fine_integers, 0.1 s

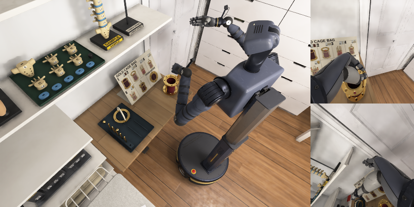R 601 -124 1372, 1 100 -4, 100 -1 -9, 96, tips 15 -12 123, 21 106 124, 4 106 125, -13 107 122, -28 104 102. L 515 50 1085, 31 -55 -78, -92 -37 -11, 0, tips 15 -36 125, 16 -57 126, 7 -44 68, -10 -41 60, -21 -40 54. Base. Camera -243 752 2058, 48 -30 -82, -53 -85 0
60141,-12355,137212,-12845,-11677,-11347,9600,1494,-1206,12305,2111,10565,12424,395,10633,12532,-1254,10669,12162,-2814,10437,10222,51452,4954,108459,22199,-15703,8644,0,1506,-3601,12485,1598,-5662,12615,650,-4442,6786,-971,-4088,6017,-2145,-4020,5449,0,0,0

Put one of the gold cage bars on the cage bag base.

60098,-12328,137237,-12845,-11681,-11349,9600,1492,-1200,12307,2112,10562,12425,393,10631,12533,-1256,10666,12164,-2815,10434,10224,51414,5009,107832,22195,-15812,8897,0,1609,-4136,12354,1697,-4995,12418,650,-4442,6774,-980,-4105,5998,-2093,-4019,5503,-17,2,1
